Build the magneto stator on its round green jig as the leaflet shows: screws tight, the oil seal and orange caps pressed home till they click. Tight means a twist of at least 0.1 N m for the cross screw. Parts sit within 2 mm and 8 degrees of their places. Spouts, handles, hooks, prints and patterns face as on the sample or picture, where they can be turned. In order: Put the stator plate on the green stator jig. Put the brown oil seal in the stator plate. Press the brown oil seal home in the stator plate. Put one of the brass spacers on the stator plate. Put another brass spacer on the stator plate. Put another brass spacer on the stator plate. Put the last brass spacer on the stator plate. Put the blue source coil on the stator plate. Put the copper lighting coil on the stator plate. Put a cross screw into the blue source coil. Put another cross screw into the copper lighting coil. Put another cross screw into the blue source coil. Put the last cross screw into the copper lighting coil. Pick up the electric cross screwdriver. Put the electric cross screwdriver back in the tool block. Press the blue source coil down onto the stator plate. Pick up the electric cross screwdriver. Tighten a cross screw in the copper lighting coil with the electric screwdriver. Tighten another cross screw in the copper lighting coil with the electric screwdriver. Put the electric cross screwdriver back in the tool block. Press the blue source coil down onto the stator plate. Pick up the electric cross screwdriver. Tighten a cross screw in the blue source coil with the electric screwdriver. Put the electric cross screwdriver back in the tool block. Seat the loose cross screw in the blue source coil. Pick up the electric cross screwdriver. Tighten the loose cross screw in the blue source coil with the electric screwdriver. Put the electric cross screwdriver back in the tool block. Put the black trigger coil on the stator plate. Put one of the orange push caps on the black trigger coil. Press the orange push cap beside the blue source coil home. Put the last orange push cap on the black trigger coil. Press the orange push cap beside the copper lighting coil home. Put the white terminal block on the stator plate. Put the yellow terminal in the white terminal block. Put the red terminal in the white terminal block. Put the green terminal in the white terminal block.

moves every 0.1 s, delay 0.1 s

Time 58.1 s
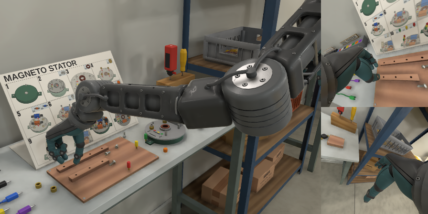C525 R633591517500600500474500597096t515488623i521606624m504606625r487607622e725529525 L433614419499600502596501473023t515472624i524434626m506434625r490460566e534548368

L486524482
L493524492500499501500
L498518498
L500509500
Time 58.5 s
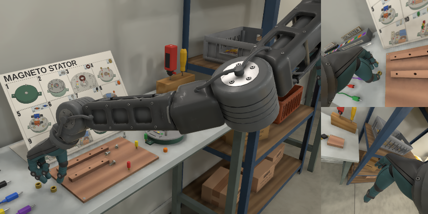C525 R634591517500600500474500597096t515488623i521606624m504606625r487607622e725529525 L428623412499600501597501474023t515472624i524434626m506434625r490460566e532551372

hold
hold
L500500500
hold
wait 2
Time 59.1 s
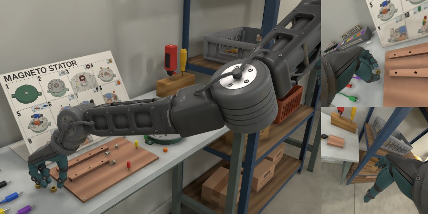C525 R634591517500600500474500597096t515488623i521606624m504606625r487607622e725529525 L428625412499600501597502475023t515472624i524434626m506434625r490460566e532551373

hold
L500504500
L500507500
L500508501
L500507501
hold
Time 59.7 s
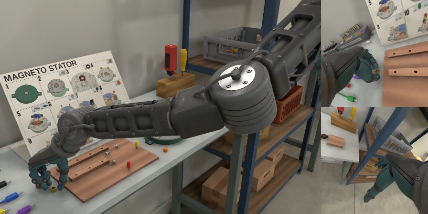C525 R634591517500600500474500597096t515488623i521606624m504606625r487607622e725529525 L428627412499600501597502475023t515472624i524434626m506434625r490460566e532552374

hold
hold
Lt500495500i500506500m500505500
hold
Lt500495500i500506500m500505500
